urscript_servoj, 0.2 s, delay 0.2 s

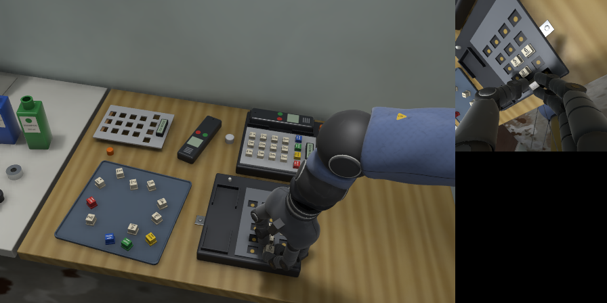R joints 125 47 -131 138 -52 -2 -59, 562 -186 62, 15 20 -97, -59 -77 -25, 8, tips 0 -15 177, 15 15 178, -15 15 178. Torso joints 577. Base. Camera 63 -184 806, 69 13 -71, 25 -97 6
servoj([2.1795, 0.8290, -2.2800, 2.4137, -0.9071, -0.0321, -1.0210])
rq_move(242)
set_thumb([0.000, -0.015, 0.177])
set_index([0.015, 0.015, 0.178])
set_middle([-0.015, 0.015, 0.178])
set_torso([0.577])
set_base([0.000, 0.000, 0.0000])

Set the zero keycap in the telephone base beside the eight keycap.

servoj([2.1424, 0.8542, -2.2272, 2.4156, -0.9493, -0.0354, -1.0257])
rq_move(237)
set_thumb([0.000, -0.018, 0.177])
set_index([0.015, 0.017, 0.178])
set_middle([-0.015, 0.017, 0.179])
set_base([0.000, 0.000, -0.0002])
